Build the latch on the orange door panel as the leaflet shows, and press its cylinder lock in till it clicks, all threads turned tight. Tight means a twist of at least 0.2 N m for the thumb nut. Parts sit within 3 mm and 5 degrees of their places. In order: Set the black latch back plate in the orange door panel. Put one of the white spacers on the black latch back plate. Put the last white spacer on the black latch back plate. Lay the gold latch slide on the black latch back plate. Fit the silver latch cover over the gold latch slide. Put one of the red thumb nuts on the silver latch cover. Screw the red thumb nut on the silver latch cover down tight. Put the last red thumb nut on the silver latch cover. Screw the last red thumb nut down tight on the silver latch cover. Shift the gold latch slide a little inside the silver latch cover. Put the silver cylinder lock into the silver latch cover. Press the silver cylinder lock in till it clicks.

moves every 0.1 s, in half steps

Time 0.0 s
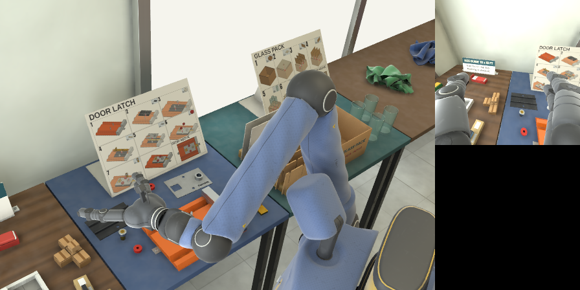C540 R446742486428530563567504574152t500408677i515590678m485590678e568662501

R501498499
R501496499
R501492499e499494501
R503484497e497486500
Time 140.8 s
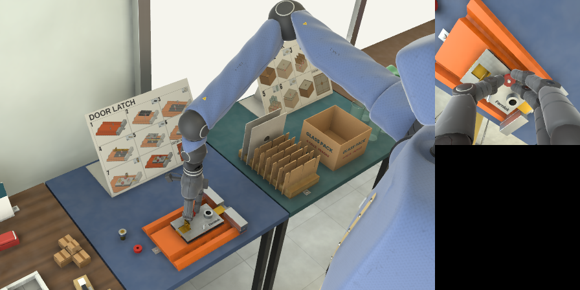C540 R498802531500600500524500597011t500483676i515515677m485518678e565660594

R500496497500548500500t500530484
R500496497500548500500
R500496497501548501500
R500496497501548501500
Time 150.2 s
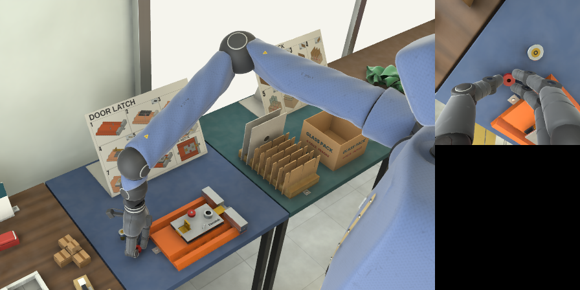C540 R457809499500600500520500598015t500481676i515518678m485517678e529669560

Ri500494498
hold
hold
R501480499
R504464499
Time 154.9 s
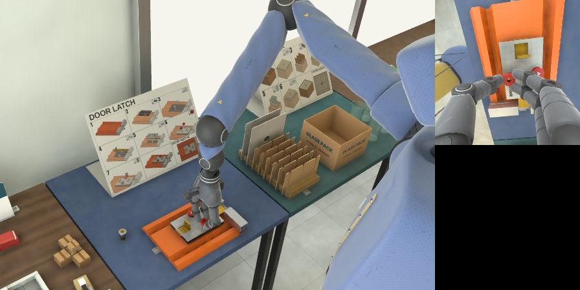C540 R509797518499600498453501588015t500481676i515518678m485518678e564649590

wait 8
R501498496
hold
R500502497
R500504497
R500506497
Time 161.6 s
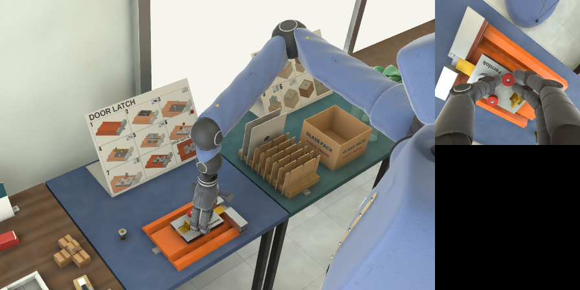C540 R509800519500600500463500407021t500477677i515520678m485519678e570677598

Rt500500499m500501500
Rm500501500
R500492497m500501500e500482500
R501486499m500501500e499466499
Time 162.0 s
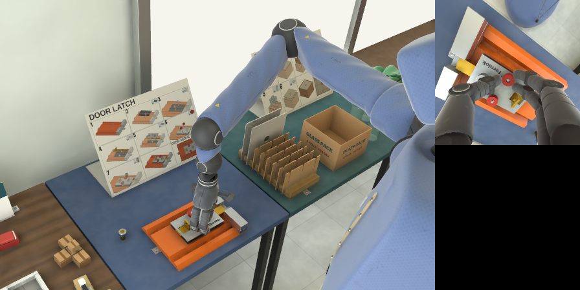C540 R509800519500600500463500407021t500477676i515521678m485521678e570675598

R501478499
R501476496i500501500
R500484497
hold
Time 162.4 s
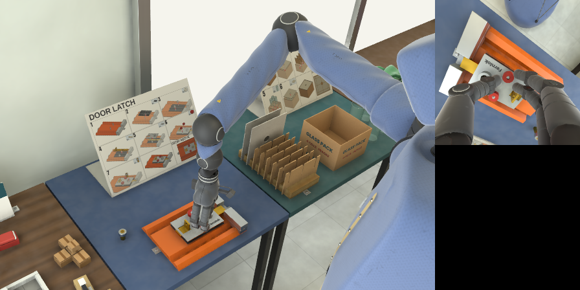C540 R509796519500600500464500407022t500477676i515521678m485521678e570670598

hold
hold
R501496496500460500500t500503500i500495500m500496500
R501494496500420500500t500504500
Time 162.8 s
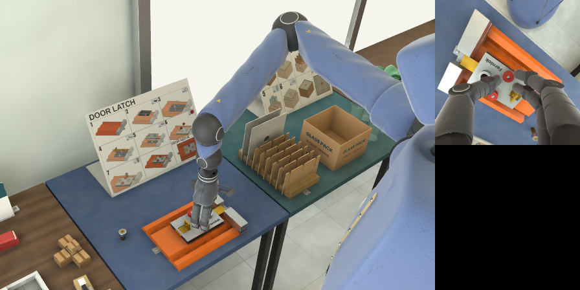C540 R509796519500600500475500403021t500477676i515521678m485521678e570670598

R500494497500408500500m500496500e497476497
R500496497500406500500t500503499i500497499m500497499
R499496499501406499500t500501501i500499500m500499500
R499498496501406499500t500504499i500496499m500497499
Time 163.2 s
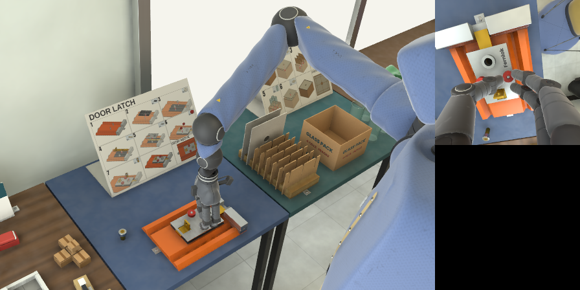C540 R509796519500600500544500410013t500481676i515516678m485517678e568665596

R499498496499406499500t500508497i500493497m500493498e497482497
R499498496499406499500t500500501i500501500m500501500
R500496497500406500500t500497501
R501496496500406500500t500496502e497480494
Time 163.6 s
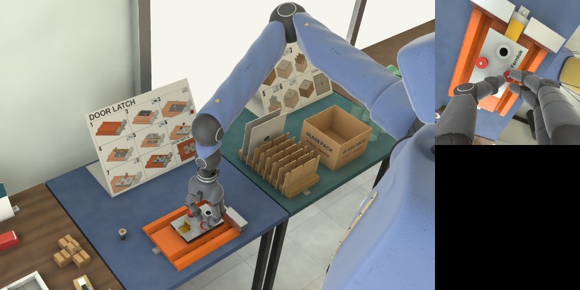C540 R508796519500600500592500462009t500484676i515515677m485515677e566661595

R500496494500404500500
R500498494499402499500e493480490
R499496496499404499500
R501498496500404500500
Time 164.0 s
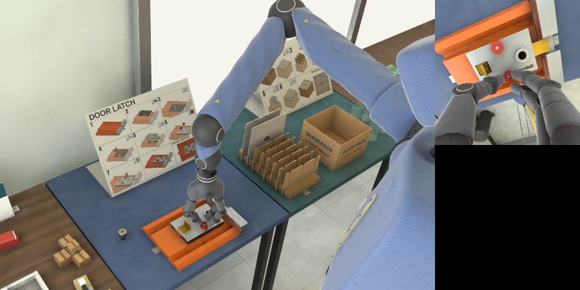C540 R508796518500600500594500534012t500482677i515516678m485517678e564656592

R501498496500402500500e496480496
R503498497500402500500
R501496496499402499500e494478492
R504498496499402499500
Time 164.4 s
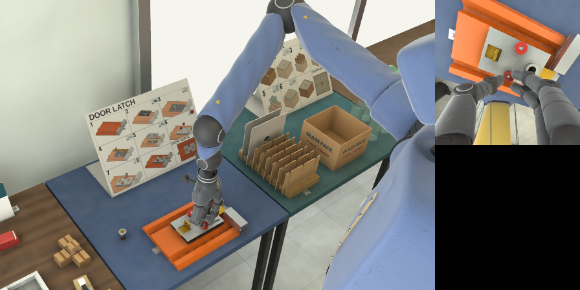C540 R509796518500600500546500589012t500482677i515517678m485517678e562651590

R503496497500404500500e496478490
R503498497500404500500
R503498497499404499500
R501496499499404499500e494476489
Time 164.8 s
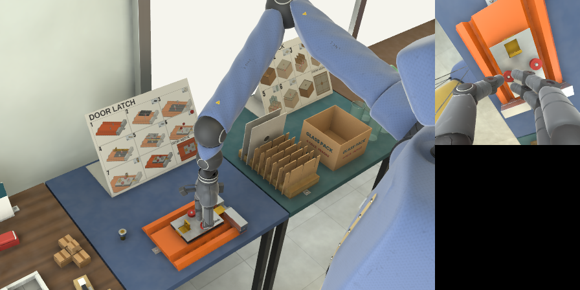C540 R509796518500600500474500596012t500482677i515517678m485517678e561646588

R503496500500422500500
R503496497500450500500
R503500497500476500500
R500506497
